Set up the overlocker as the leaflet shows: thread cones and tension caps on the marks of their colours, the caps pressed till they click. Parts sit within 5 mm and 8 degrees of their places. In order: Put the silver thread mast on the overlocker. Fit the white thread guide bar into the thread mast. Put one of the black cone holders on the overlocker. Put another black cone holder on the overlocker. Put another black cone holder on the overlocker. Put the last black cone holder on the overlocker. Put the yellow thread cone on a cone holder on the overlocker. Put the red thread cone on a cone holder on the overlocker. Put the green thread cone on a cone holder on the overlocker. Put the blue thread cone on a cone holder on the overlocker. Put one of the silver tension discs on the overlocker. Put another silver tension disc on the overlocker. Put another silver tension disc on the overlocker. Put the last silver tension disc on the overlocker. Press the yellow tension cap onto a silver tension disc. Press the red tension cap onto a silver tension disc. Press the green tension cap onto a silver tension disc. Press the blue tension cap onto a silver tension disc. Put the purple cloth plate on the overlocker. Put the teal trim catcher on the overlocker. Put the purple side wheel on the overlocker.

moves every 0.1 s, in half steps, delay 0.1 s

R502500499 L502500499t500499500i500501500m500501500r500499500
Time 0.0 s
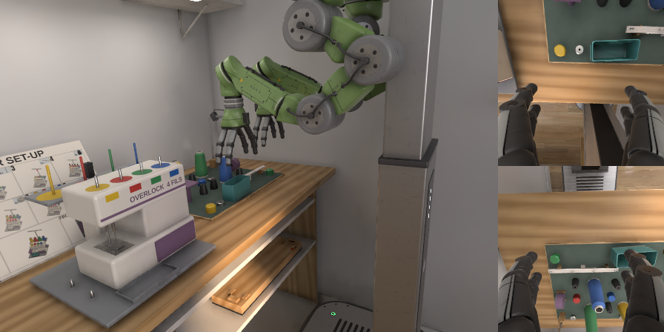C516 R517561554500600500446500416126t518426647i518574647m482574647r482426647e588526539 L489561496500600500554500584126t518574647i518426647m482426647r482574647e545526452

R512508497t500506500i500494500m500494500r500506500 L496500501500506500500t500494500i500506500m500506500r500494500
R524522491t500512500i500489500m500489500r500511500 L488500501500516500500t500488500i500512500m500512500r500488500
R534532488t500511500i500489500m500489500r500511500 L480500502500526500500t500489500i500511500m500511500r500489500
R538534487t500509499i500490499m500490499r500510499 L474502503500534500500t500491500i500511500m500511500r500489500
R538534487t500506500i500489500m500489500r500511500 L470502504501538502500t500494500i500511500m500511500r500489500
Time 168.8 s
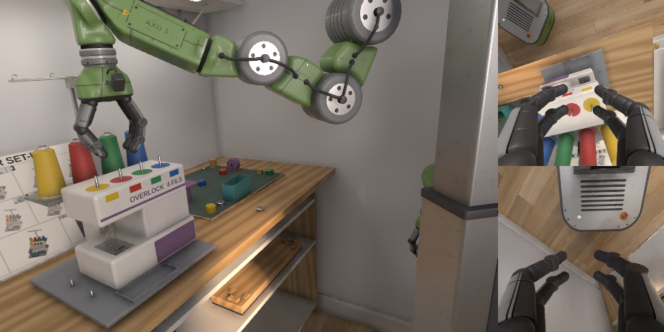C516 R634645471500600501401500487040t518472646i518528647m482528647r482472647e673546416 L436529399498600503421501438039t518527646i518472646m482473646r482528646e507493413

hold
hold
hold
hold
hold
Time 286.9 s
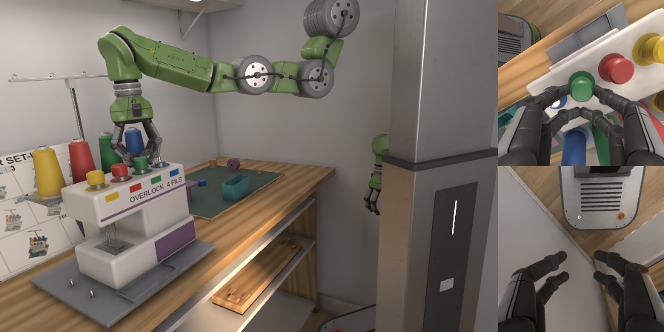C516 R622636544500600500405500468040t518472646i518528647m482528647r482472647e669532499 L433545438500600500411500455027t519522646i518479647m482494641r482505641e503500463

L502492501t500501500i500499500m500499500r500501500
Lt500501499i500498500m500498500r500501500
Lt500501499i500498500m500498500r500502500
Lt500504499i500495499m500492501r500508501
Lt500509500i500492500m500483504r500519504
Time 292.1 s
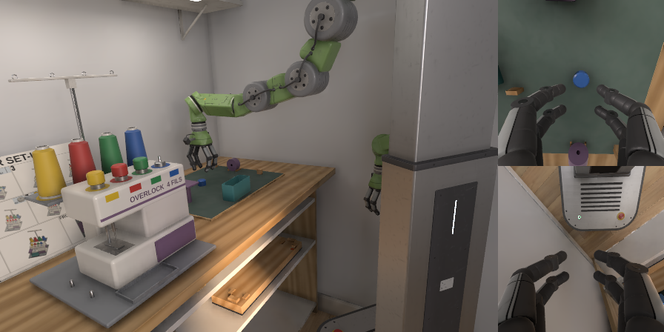C516 R622636544500600500405500468040t518472646i518528647m482528647r482472647e669531500 L450588565500600500416500554046t519531647i518469646m482469647r482531646e511517519

L501550496500500500500
L503554497
L502540499
L504530499
hold
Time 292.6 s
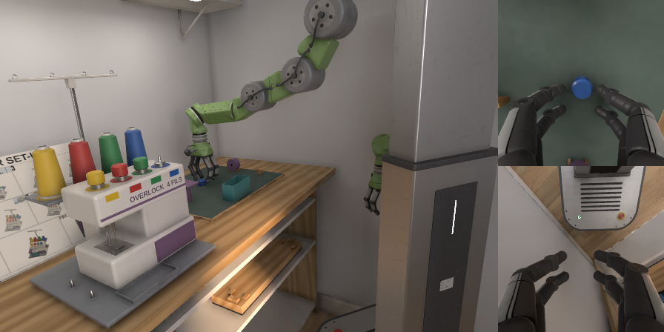C516 R622636544500600500405500468040t518472646i518528647m482528647r482472647e669531500 L449600565500600500416500554046t519531647i518469646m482469647r482531646e510518521

L502502499
hold
hold
Lt500496499i500503500m500503500r500498500
Lt500490499i500508500m500508500r500492500
Lt500488500i500512500m500512500r500489500
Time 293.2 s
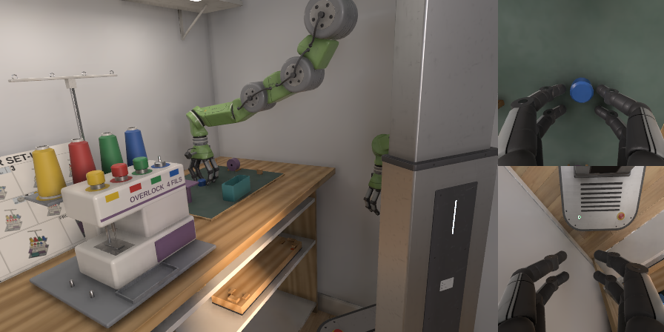C516 R622636544500600500405500468040t518472646i518528647m482528647r482472647e669531500 L450601565500600500416500554042t519528647i518470647m482470647r482530646e510518521

Lt500498499i500504499m500504499r500497499
Lt500489496i500517494m500517494r500484495
Lt499479490i500531486m500529486r500471487
L503494497t499471487i500538480m500536481r500464481
L505472490500498500500t500473487m500523487r500476487
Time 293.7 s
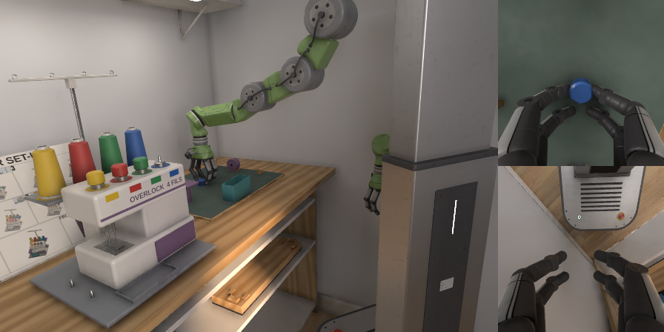C516 R622636544500600500405500468040t518472646i518528647m482528647r482472647e669531500 L450601565500600500416500554026t519521645i518478645m482491641r482510642e510518521

L509448479500496500500t500471486i500539479m500520489r500479488
L517438449500490500500
L526442418499484498500
L532446399499480498500
L531448398499480498500t501473487i500539480m500520489r500480488e549518438
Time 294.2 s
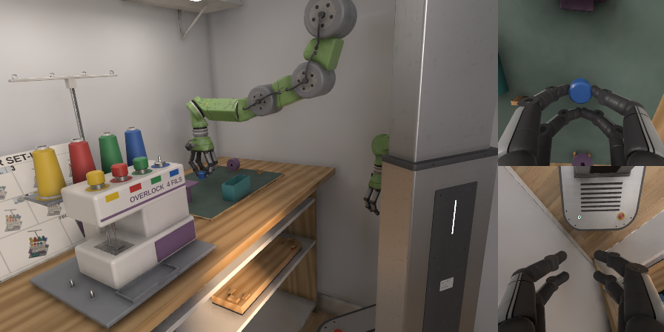C516 R622636544500600500405500468040t518472646i518528647m482528647r482472647e669531500 L453589553500600500412499547025t518519645i518478645m482495640r482506640e520522509

L531450398499480498500e546516443
Re499498502 L529450398499478498500t500473488i499538481m500519490r500480489e543504448
L529450398499478498500
L527448397497478497500t500474489i499537482m500517490r500481490
L520448395497478497500t500476489i499536483m500516491r500482490
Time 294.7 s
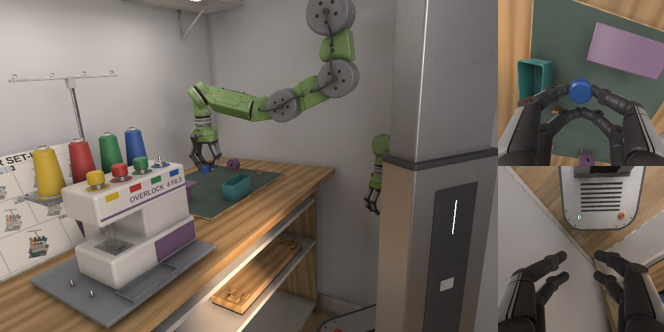C516 R622636544500600500405500468040t518472646i518528647m482528647r482472647e668530500 L460576527499600501405499530025t518519646i518478646m482496640r482506641e532524495

L512446395499478498500t500477490i499534484m500514492r500484491
L505446395499478498500t500479491i499532486m500512494r500486493
L499444394498478499500t500480492i499531487m500511495r500488494
L489444397498478499500t501481492i499530488m500510495r500489494
L481444397499478498500i499529488m500509495r500490494
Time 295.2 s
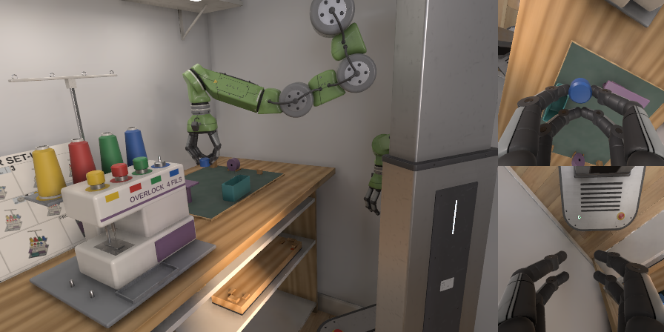C516 R622636544500600500405500468040t518472646i518528647m482528647r482472647e669530500 L462562500499600501401499511026t518519646i518478646m482495641r482506641e535518487

L475444399499478498500t500482493i499528489m500508496r500491495
L469442401498478499500i499527489r500491496
L462444405498478499500t500483493i499527489m500507496
L459444408498478501500i499526490r500492496
L457444406498476501500i499526490m500507497
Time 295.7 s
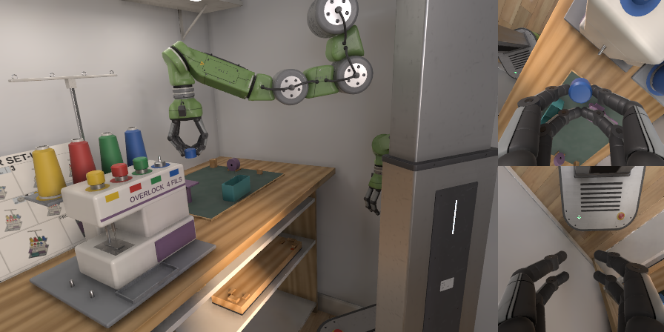C516 R622636544500600500405500468040t518472646i518528647m482528647r482472647e669530500 L455549478501600501400501493026t518520646i518478646m482495641r482507641e528509482

L457444408498478501500i499526490
L458446412498480501500i499526490
L463452421499482502500i499526490
L473470443499486502500i499526490
L487492468499492502500i499526490
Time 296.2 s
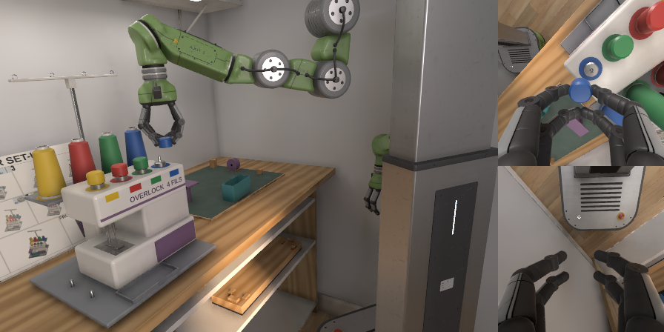C516 R622636544500600500405500468040t518472646i518528647m482528647r482472647e669530500 L443535453501600501404501473026t519520646i518478646m482495641r482506641e513496471

L497502488i499526490
L500504500i499526490
Li499526490
Li499526490
Li499526490
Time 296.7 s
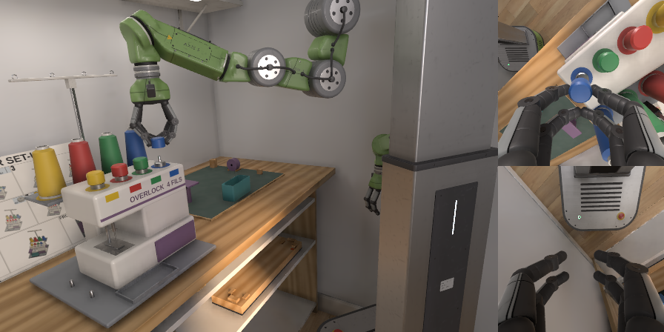C516 R622636544500600500405500468040t518472646i518528647m482528647r482472647e669530500 L441535450500600500404500471026t519520646i518478646m482495641r482506641e512497470

Li499526490
L502498499i499526490
Li499526490
L502504499i498526490
L501514496i498526490
L501522496i498526490
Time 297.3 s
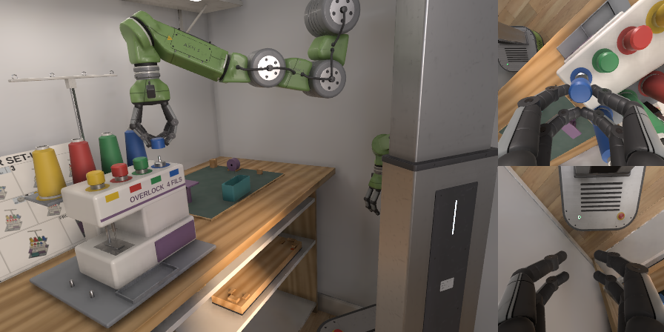C516 R622636544500600500405500468040t518472646i518528647m482528647r482472647e669530500 L441537450500600500404500471026t519520646i518478646m482495641r482506641e512498470

L501522498i498526490
L502520499i498526490
L502516499i498526490
L502514499i498526490
L504514499i498526490
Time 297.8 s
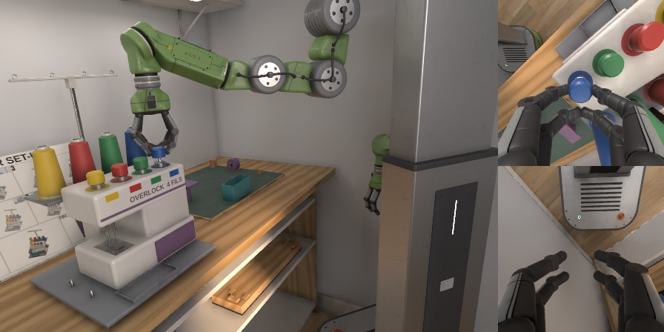C516 R622636544500600500405500468040t518472646i518528647m482528647r482472647e669530500 L441542450500600500404500471026t519519646i518478646m482495641r482506641e512502470

L504516499i498526490
L502518499i498526490
L502518499i498526490
L502520501i498526490
L502524501i498527490m500508496r500491496
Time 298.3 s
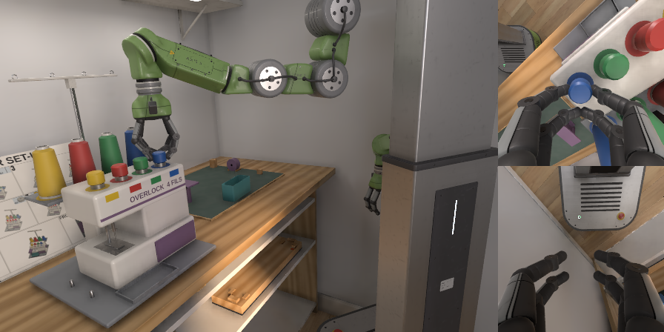C516 R622636544500600500405500468040t518472646i518528647m482528647r482472647e669530500 L441545450499600500404499471026t519519646i518478646m482495641r482506641e512504470

Lt500482493i498528489m500509495r500490495
L502516499t500480492i500529488m500511494r500488494
L502506499i500530488m500512494
L502498499t500479491i500531487r500487493
L502492499
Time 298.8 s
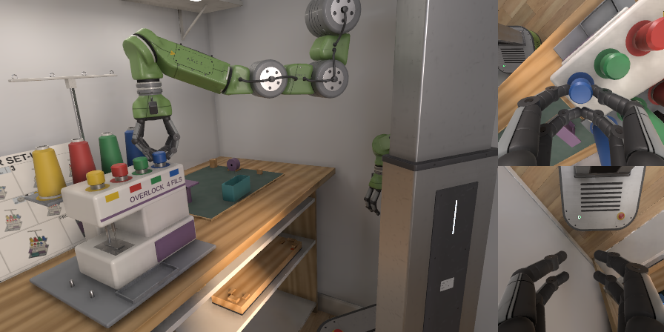C516 R622636544500600500405500468040t518472646i518528647m482528647r482472647e669530500 L441545450500600499404499471025t519520646i518478646m482495641r482506641e512504470

L502490499
hold
Lt500480492i500530487m500511495r500488494
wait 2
Lt500490496i500516495m500505497r500494497
L502492499t500500499i500501500m500501500r500499500
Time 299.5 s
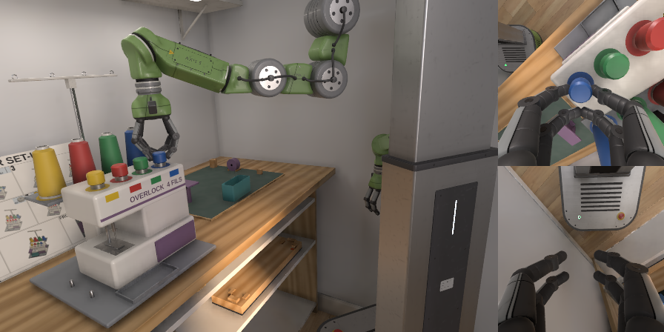C516 R622636544500600500405500468040t518472646i518528647m482528647r482472647e669530500 L441544450500600501404500471026t519520646i518478646m482495641r482506641e512503470

Lt500501500i500499500m500499500r500501500
Lt500501500i500499500m500499500r500501500
Lt500501500i500499500m500498500r500502500
Lt500502500i500499499m500497500r500502500
Lt500509500i500492499m500484503r500515502
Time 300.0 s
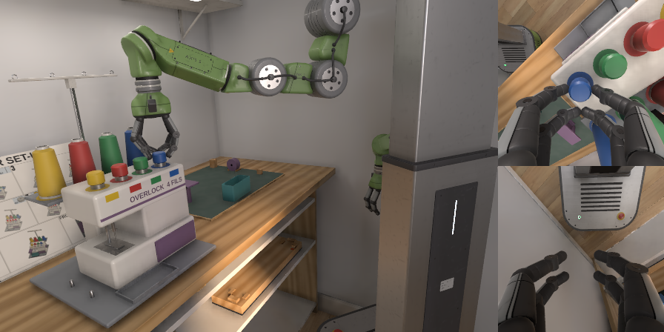C516 R622636544500600500405500468040t518472646i518528647m482528647r482472647e669530500 L441544449500600500404500471033t519523646i518474647m482492641r482509642e512503470

Lt500510500i500491500m500481504r500518504
Lt500506500i500494500m500482504r500517504
Li500499500m500489502r500511502
Li500502500m500494501r500506501
hold
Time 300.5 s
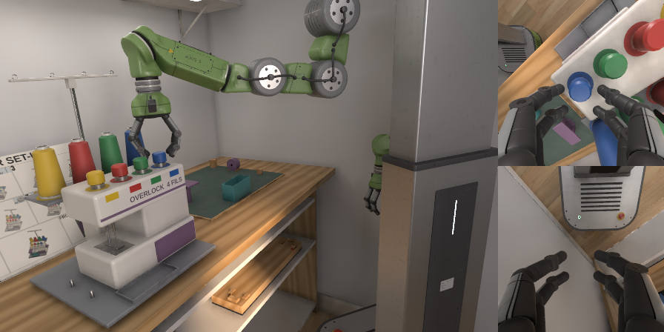C516 R622636544500600500405500468040t518472646i518528647m482528647r482472647e669530500 L441544450500600500404500471048t519532646i518467646m482472646r482529646e512503470

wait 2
L505488505
L510468514500504500500
L521470536500512500500
L537498564501522498500
L547524584501530498500
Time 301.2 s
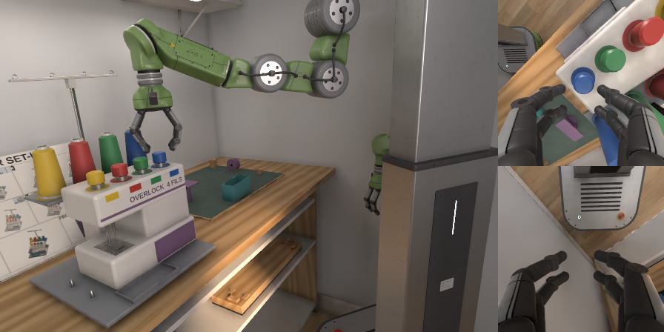C516 R622636544500600500405500468040t518472646i518528647m482528647r482472647e669530500 L444540454500600500403500476047t519531646i518469646m482470646r482530646e516501473

L549534592502534499500
L544536596504534499500
L534538598503534497500
L518540599503536497500
L501540599503536497500
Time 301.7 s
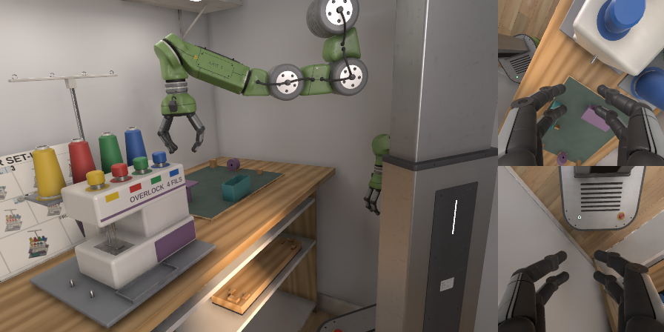C516 R622636544500600500405500468040t518472646i518528647m482528647r482472647e669530500 L453547476500600501400500503047t519531646i518469646m482470646r482530646e526508481

L482538599504534499500
L465536597504532499500
L454534592504532501500
L446532586502530501500
L441532584503530503500
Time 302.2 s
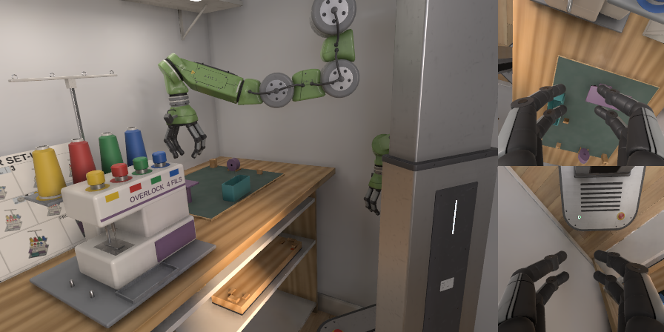C516 R622636544500600500405500468040t518472646i518528647m482528647r482472647e669530500 L446558503503600503406502535046t519531646i518469646m482470646r482530646e517513491

L441534584503530503500
Re500498500 L451544568503524503500e449516533
L467564545503516503500
L483570521
L494558508
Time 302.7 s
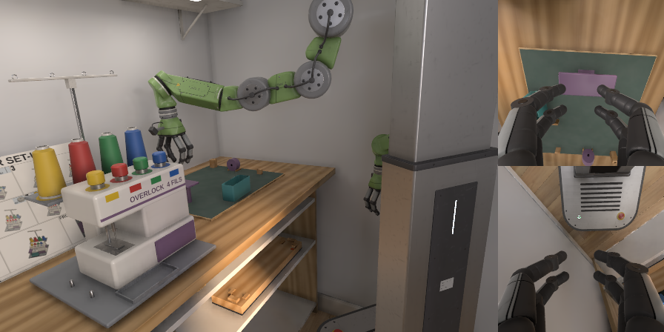C516 R622636544500600500405500468040t518472646i518528647m482528647r482472647e669530500 L435570520504600503415502553046t519531646i518469646m482470646r482530646e506515498

L502538499501500504500
L503520497
L501508498
hold
L501500498
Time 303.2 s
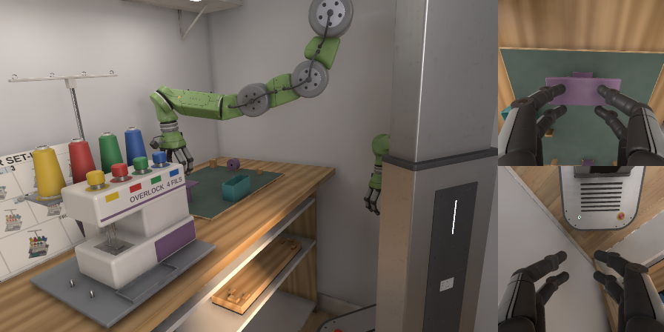C516 R622636544500600500405500468040t518472646i518528647m482528647r482472647e668530500 L434579521503600504416500554046t519531646i518469646m482470646r482530646e506519498

hold
hold
Lt500503501i500496501m500495501r500504501
Lt500522502i500478502m500477502r500522502
Lt500546496i500452496m500452496r500548496
Lt500558484i500441485m500444487r500559485
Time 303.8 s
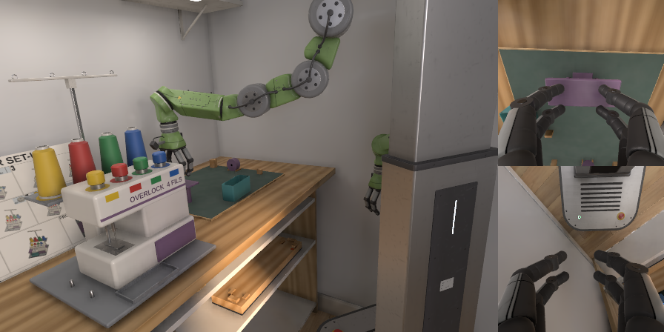C516 R622636544500600500405500468040t518472646i518528647m482528647r482472647e668530500 L434579521503600504416500554073t519545649i518456649m482456648r482543649e506519498

Lt500546479i500451480m500451480r500550480
hold
Li500488491r500512491
hold
hold
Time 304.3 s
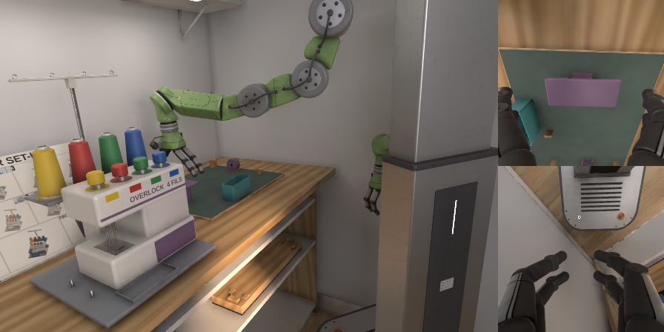C516 R622636544500600500405500468040t518472646i518528647m482528647r482472647e668530500 L434579521503600504416500554126t519598631i518398629m482399629r482602629e506519498

Lm500499499
L502500499t500498501i500503502m500503502r500497502
L501512502t500492506i500509505m500509505r500491505
L499528502t500488509i500513508m500513508r500487508
L499540502502502499500t500498502i500504503m500504503r500496503
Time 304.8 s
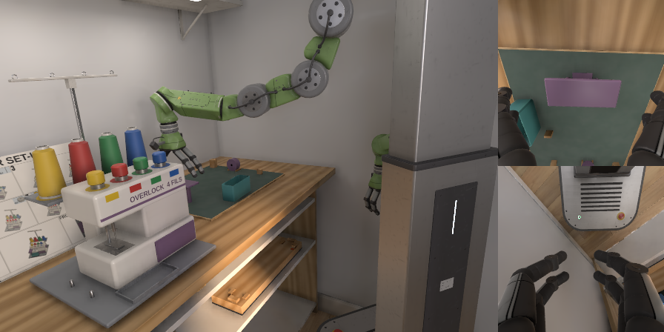C516 R622636544500600500405500468040t518472646i518528647m482528647r482472647e668530500 L433581521503600504416500554126t519596631i518404633m482405633r482595633e506520498

L500542500t500491505i500515508m500515508r500485508
L502534499t500498502i500503502m500503502r500497502
L504524499t500497503i500502501
L504510499t500502500i500498500m500498500r500502500
L504502499t500492504i500516507m500515507r500484507
